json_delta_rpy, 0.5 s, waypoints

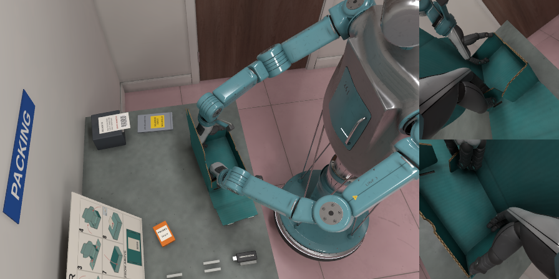R 538 -121 40, -44 -33 -84, 80 28 -53, 83, tips 14 -10 123, 21 88 126, 4 88 126. L 549 67 31, 11 3 -99, -35 94 -2, 0, tips 16 -42 123, 18 -54 125, 4 -54 124. Base. Camera 647 649 1211, -7 -55 -84, -99 16 -2

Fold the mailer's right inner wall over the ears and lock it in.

{"right": {"position": {"x": -1.6, "y": -7.2, "z": -19.0}, "rotation": {"roll": 1.2, "pitch": -2.2, "yaw": 0.6}, "grip": 0.70, "thumb": {"thumb_x": 1.0, "thumb_y": 19.9, "thumb_z": 2.0}, "index": {"index_x": 0.0, "index_y": -0.1, "index_z": 0.0}, "middle": {"middle_x": -0.1, "middle_y": 2.8, "middle_z": -0.3}}, "left": {"position": {"x": -4.4, "y": 10.6, "z": 12.3}, "rotation": {"roll": 2.4, "pitch": -3.1, "yaw": -3.5}, "grip": 0.01, "thumb": {"thumb_x": 0.0, "thumb_y": 1.1, "thumb_z": 0.0}, "index": {"index_x": 0.1, "index_y": -1.1, "index_z": 0.0}, "middle": {"middle_x": -0.2, "middle_y": -1.3, "middle_z": 0.2}}, "base": {"forward": 0.0, "left": 0.1, "turn_left": 0.0}}
